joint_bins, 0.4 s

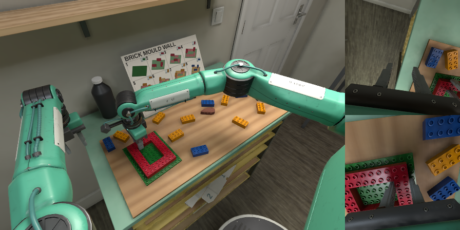R joints 94 -6 -101 52 -80 84 -23, 685 110 36, 1 1 -100, 98 -18 0, 30. L joints 99 25 -100 46 100 -91 11, 793 287 111, 0 1 -100, -17 -98 -1, 44. Torso joints 553. Camera 287 315 600, 50 -52 -70, -74 -67 -4

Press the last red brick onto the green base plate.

130 130 129 131 128 127 130 47 128 128 128 128 128 128 128 103 128
